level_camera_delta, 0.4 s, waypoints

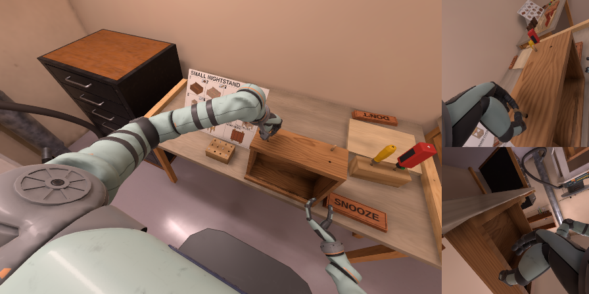R 340 620 208, 42 -28 86, -90 -2 43, 42, tips 13 12 105, 17 67 106, 3 67 106. L 152 450 383, 4 100 -2, -84 2 -55, 0, tips 14 -28 90, 16 -46 91, 6 -37 58. Base. Head 27 50. Camera 1440, -2 80 60, 100 3 0

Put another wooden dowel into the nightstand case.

R500500499499501500501t500500500i500500500m500501500 L500506500500500500499t500498499i500502499m500500500 B500500500 E500500
